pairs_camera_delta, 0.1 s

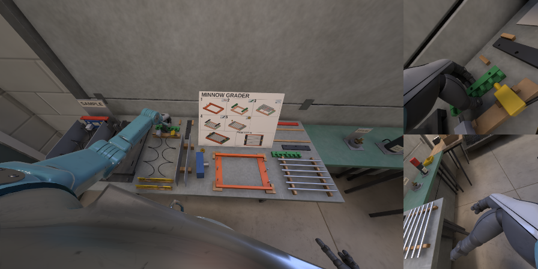R 437 382 448, 6 -39 92, 86 49 15, 96, tips 15 -12 123, 21 106 124, 4 106 125. L -217 -45 854, 0 62 79, -11 78 -61, 34, tips 15 -22 125, 23 -71 125, 6 -71 125. Base. Head 18 52. Camera 1511, 0 -61 -79

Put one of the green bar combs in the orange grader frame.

R: position x=+0 y=+0 z=+0 | L: position x=+0 y=+1 z=+1 rotation rx=+0.1 ry=+0.0 rz=+0.0 grip=-8 thumb thumb_x=+0 thumb_y=-6 thumb_z=-1 index index_x=+0 index_y=+4 index_z=+0 middle middle_x=+0 middle_y=+4 middle_z=+0 | base forward=+0 left=+0 turn_left=+0.0 | head pan=-0.1 tilt=+0.0
